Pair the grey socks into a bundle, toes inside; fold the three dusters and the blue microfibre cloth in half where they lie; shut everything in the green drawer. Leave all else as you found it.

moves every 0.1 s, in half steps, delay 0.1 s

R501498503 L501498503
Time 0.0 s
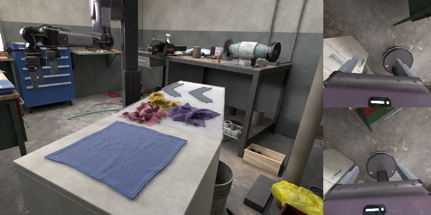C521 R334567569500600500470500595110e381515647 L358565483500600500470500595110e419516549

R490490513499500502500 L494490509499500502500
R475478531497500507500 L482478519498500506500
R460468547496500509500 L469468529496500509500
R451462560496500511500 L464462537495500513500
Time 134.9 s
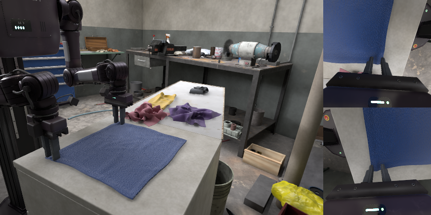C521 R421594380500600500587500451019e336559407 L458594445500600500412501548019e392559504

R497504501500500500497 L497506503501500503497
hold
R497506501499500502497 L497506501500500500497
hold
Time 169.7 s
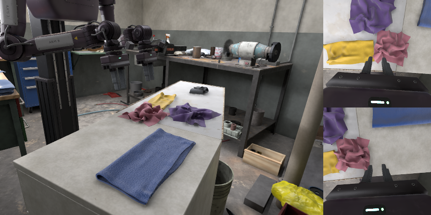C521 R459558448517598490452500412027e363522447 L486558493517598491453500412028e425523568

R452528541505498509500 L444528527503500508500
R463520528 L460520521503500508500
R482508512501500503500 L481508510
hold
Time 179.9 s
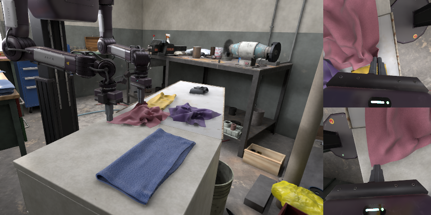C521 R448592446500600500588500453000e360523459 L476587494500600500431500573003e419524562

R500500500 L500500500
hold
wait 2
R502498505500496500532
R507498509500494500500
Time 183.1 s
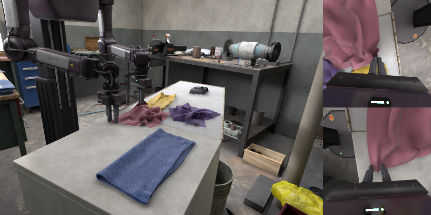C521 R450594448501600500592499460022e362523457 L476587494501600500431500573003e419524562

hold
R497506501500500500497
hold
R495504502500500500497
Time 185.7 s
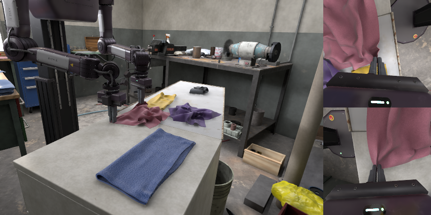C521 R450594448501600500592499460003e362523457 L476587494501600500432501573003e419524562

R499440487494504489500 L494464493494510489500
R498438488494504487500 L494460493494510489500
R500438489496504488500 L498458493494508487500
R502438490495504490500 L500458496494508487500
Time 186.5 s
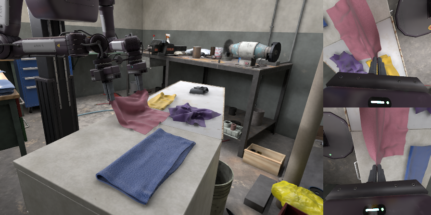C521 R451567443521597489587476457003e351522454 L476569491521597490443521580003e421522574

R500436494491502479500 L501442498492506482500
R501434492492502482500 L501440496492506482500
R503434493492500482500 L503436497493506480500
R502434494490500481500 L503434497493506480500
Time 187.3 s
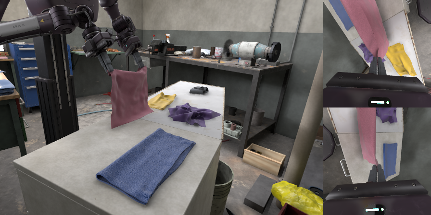C521 R452538440547585475575447461003e342514433 L478540490548584476460546579003e440514589

R503430499491500479500 L505418498493504480500
R503434499492502482500 L505422498492504482500
R500460500495502490500 L501452498495504490500
R497486501
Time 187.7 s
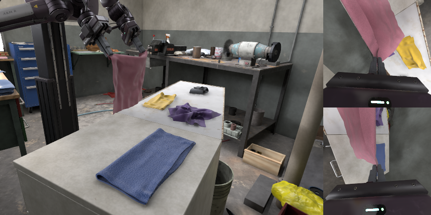C521 R453523440558576469567435464003e343507419 L479523489558576469470555578003e449510591

hold
hold
hold
hold
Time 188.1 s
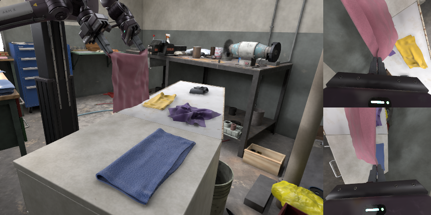C521 R453523440558575469566434464003e343507418 L479523489558575469470555578003e449510590

hold
hold
hold
hold
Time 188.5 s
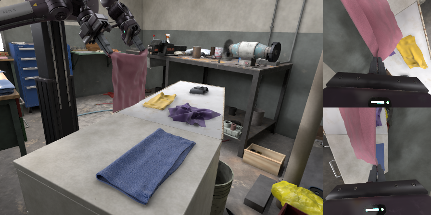C521 R453523440558575469566434464003e344507418 L479523489558575469470555578003e449510590

hold
hold
hold
hold
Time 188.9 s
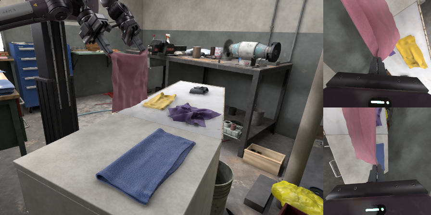C521 R453523440558575469566434464003e344507418 L479523489558575469470555578003e449510590

hold
hold
hold
hold
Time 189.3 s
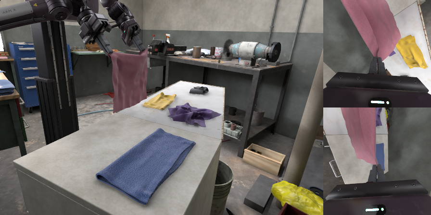C521 R453523440558575469566434464003e344507418 L479523489558575469470555578003e449510590

hold
hold
hold
hold
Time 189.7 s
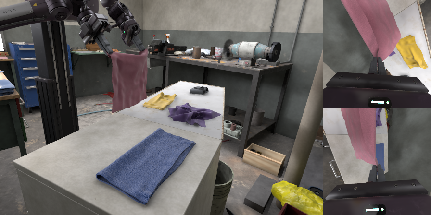C521 R453523440558575469566434464003e344507418 L479523489558575469470555578003e449510590

hold
hold
hold
hold
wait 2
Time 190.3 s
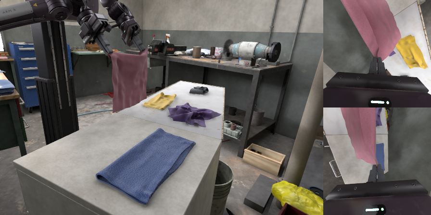C521 R453523440558575469566434464003e344507418 L479523489558575469470555578003e449510590

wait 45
R487514506501500503500 L486512508501500503500
R475528509504500506500 L476526512502500505500
R471530512503500508500 L471530512503500508500
R473528513503498508500 L473528513503500508500
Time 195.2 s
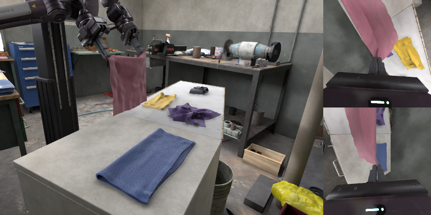C521 R449528441555578470569438463003e341505417 L475527491555578470468552579003e449509593

R477526510503500508500 L476528512503500508500
R479526509505500509500 L481526510505500509500
R482522508505500509500 L482524508505500509500
R482520508503500508500 L484520509503500508500
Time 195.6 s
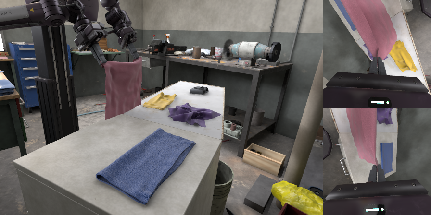C521 R445533443551582473572443461003e337505420 L471533492551582473465548580003e446510594

R487518506503500508500 L486518508503500508500
R490518505503500508500 L489518506505500509500
R491514505503500508500 L492514503506500507500
R495512502503500508500 L495512502504500506500
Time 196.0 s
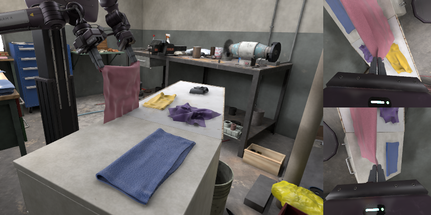C521 R442537444546586476576448460003e334508427 L469537494545586476463543582003e440512594

R497512501 L497510501502500505500
R497508501501500503500 L499510502
R503512499501500503500 L503512499501500503500
R507518498502500505500 L508516497503500503500
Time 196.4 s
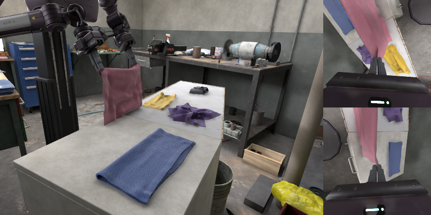C521 R442540444542588478578452459003e334511434 L469540494543588477461540583003e436514592

R513522494 L513522494502500505500
R518524492501500503500 L518526492
R521526489503500503500 L520528488501500503500
R522528487503500503500 L524528488503500503500
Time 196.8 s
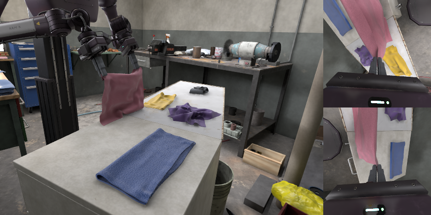C521 R446545442540589479579455458003e337514438 L472545492540589479460538584003e433516590

R524530488502500505500 L527528487502500505500
R527528485502500505500 L527528485502500505500
R532528485502500505500 L530530484502500505500
R534530483502500505500 L534530483502500505500
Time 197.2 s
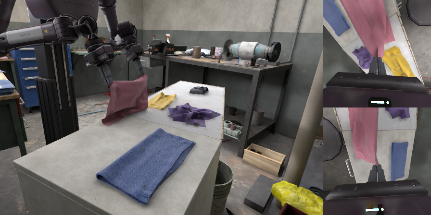C521 R452552439536591481581459457003e343518445 L478552488536591481459534584003e430519583

R535530482502502505500 L534530483502500505500
R533528483504500506500 L533528483502500505500
R530526484504500506500 L532526485504500506500
R529526486504500506500 L529524486503500508500
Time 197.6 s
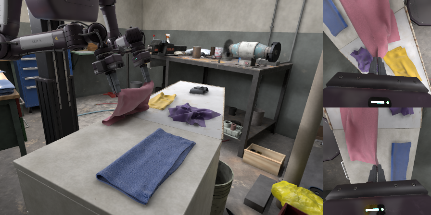C521 R460559435532593484583465456003e353522450 L486559484532593483457530585003e430521574

R527524485502500507500 L527524487502500507500
R527524487502500507500 L527524487502500505500
R527522487502500505500 L529522486504500506500
R529520488504500506500 L527520487504500506500
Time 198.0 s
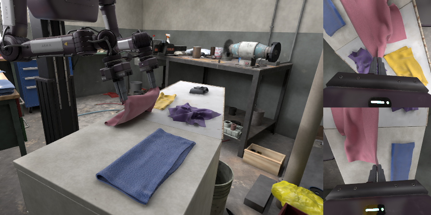C521 R466565431527595486584470455003e362523451 L493564481527595485456526586003e431522566

R527520487503500508500 L525520486504500506500
R522518487504500506500 L524518488502500505500
R511510494 L513510494
R502502501
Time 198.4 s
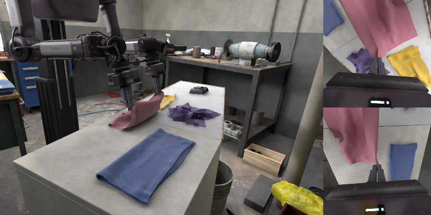C521 R472569428522597489586475455003e371523451 L499569478522597488455521586003e435522558

L497496503500500500500
hold
hold
R500498500499500502500
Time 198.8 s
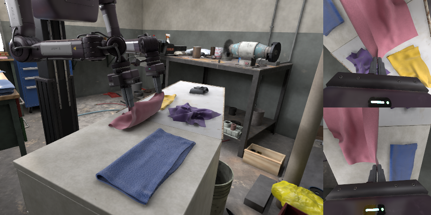C521 R472569428522597489585475455003e372523451 L499569478522597488455521586003e435522557

R500498500 L498500499
R494500504 L490500505501498503500
R484504509501498503500 L475500514503498503500
R478508513502496505500 L465502518502498505500
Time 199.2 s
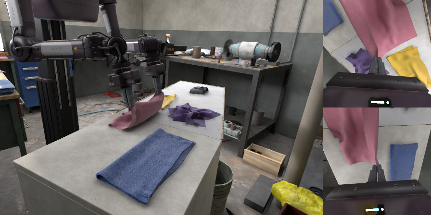C521 R471570429521597489586476455003e371523451 L497569479521597489454520586003e433522558

R477510515502496507500 L464504520502498505500
R477512515502496507500 L465506518502498505500
R480514514502496505500 L467508517502496505500
R480516514502496505500 L467510517503496508500
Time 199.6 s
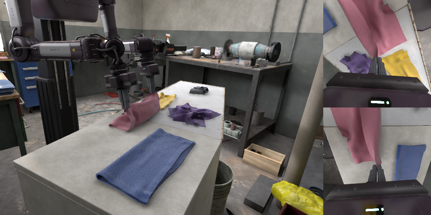C521 R467572432517598491588481457003e370523453 L490570483518598491452517586003e429523560

R475518514503496508500 L467512517503498508500
R475522514503496508500 L467518517503500508500
R477524515503496508500 L467524519503498508500
R477526515503494508500 L467526517503498508500
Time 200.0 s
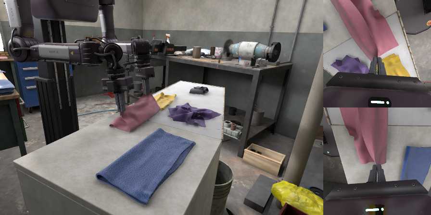C521 R462577434512599493590486460003e368523455 L483574486512599493449512585003e424523561

R478526513503494508500 L470528516503498508500
R480524512503496508500 L473528513503498508500
R482522512503498508500 L476528512504498506500
R483522511504498506500 L480526512504498506500
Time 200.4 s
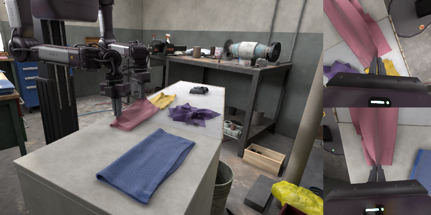C521 R458583437506600497592493462003e367524456 L477580490506600496447506585003e420524563

R486522509502498505500 L480526512504498506500
R486522508502496507500 L481528510502500505500
R489520506502496507500 L483528511502500505500
R491516505503498503500 L488522508502498505500
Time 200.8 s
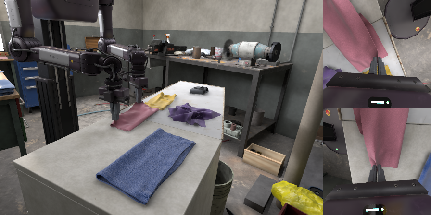C521 R455588439501600499593499465003e367524457 L473587492502600499447502584003e419524564

R497506503502500501500
hold
R497498501
hold
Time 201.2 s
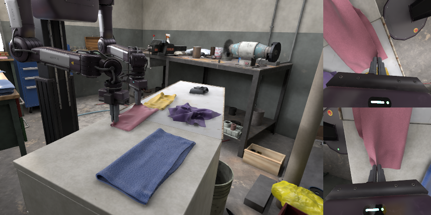C521 R455589439500600500594500465003e368524457 L472589492500600500446500584003e419524563

R498486499499502497500 L505488498499502497500
R497466497497504492500 L517466489497504492500
R495450496495508490500 L524452483495504490500
R493446495495510490500 L523446485495504490500
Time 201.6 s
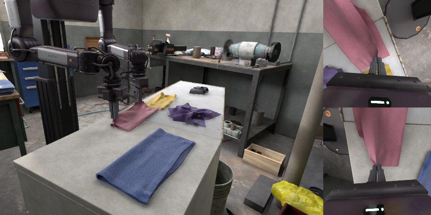C521 R454585439504600498593496463003e366524458 L475584491504600498447504585003e420524563

R493446495494508489500 L518444488494504487500
R495444496494508489500 L514444491494504487500
R496442499496508488500 L509444495494504489500
R496442499496508488500 L505442498494504489500
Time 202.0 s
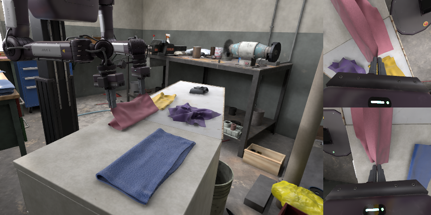C521 R453572438512599493589486457003e360523459 L479572488513599493451512586003e421523564

R493440502494506487500 L500442500494504487500
R491436505492504486500 L495440502494502487500
R486434508492502486500 L487436506494500487500
R484432509492500486500 L481432510492500486500
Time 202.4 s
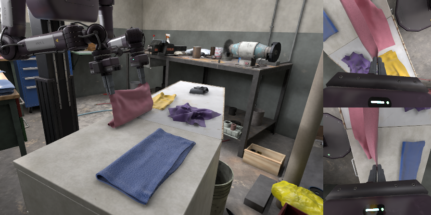C521 R452559438522597488585475454003e354523460 L479559488522597488454521586003e420523567

R480434512492500486500 L479434511492500486500e502494537
R478438513494500487500 L478438513492500486500e510492540
R479446511495500490500 L479442511494500487500
R481452510496500494500 L479446511495500490500
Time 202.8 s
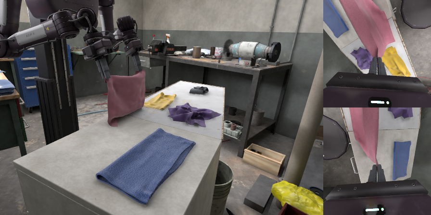C521 R448544441532593483582464456003e347521458 L474544490532593483457531585003e420522575

R481456510497500497500 L479450509495500491500
R479460511499500497500 L479452511495500491500
R478462513499500497500 L479456511495500490500
R476466512497500497500 L478458513495500490500
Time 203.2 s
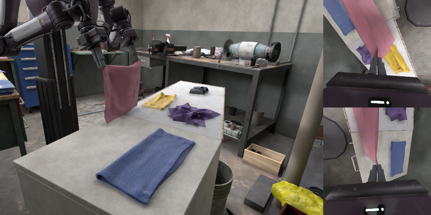C521 R444535443534592482581461456003e343520459 L470533492539590479459537583003e422521580

R482476508 L483468511
L490486503499500497500
R497498501
L500500500
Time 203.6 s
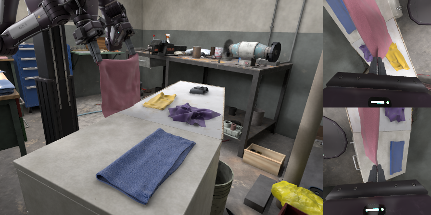C521 R441531444535591480581460457003e341519460 L467528494543588478461540583003e425520583

R500500500501500498500
hold
hold
R497498501
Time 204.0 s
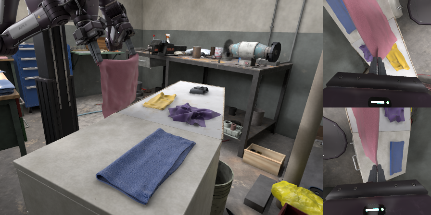C521 R441531444536591481580459457003e341519460 L467528494543588478461540583003e425519583

hold
hold
hold
hold
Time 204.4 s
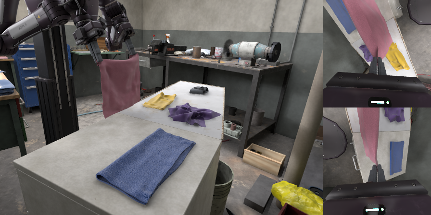C521 R441531444536591481580459457003e341519460 L467528494543588478461540583003e425519583

hold
hold
hold
hold
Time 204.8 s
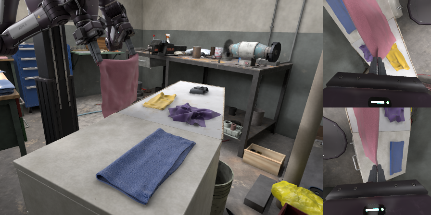C521 R441531444536591481580459457003e341519460 L467528494543588478461540583003e425519583

hold
hold
hold
hold
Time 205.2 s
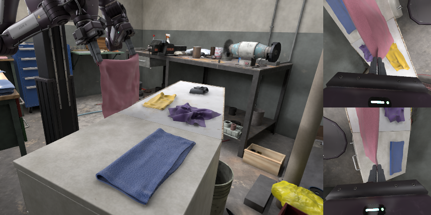C521 R441531444536591481580459457003e341519460 L467528494543588478461540583003e425519583

hold
hold
hold
hold
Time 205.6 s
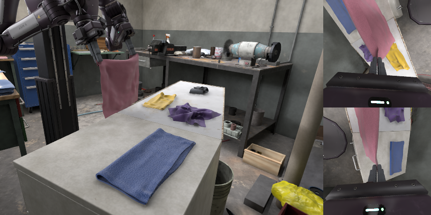C521 R441531444536591481580459457003e341519460 L467528494543588478461540583003e425519583

hold
hold
hold
hold
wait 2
